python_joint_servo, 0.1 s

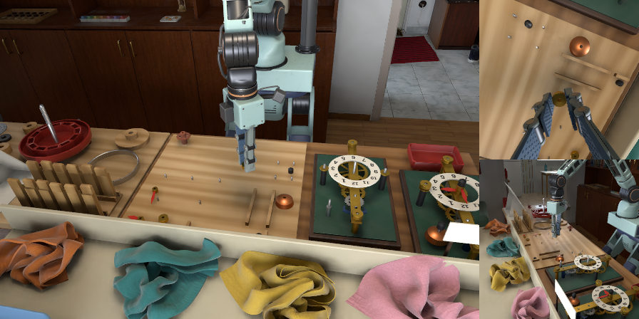R joints 11 33 19 96 -14 53 -112, 546 30 125, 1 -1 -100, 81 58 0, 22. Torso joints 312. Base. Camera 1243 196 681, -77 -20 -61, -21 98 -6
arm.servo_j([0.189, 0.579, 0.338, 1.680, -0.238, 0.917, -1.951])
arm.gripper.move(0.022)
torso.move(0.312)
base.move(0.000, 0.000, 0.000)

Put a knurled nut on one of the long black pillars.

arm.servo_j([0.179, 0.570, 0.449, 1.705, -0.293, 0.933, -2.203])
arm.gripper.move(0.013)
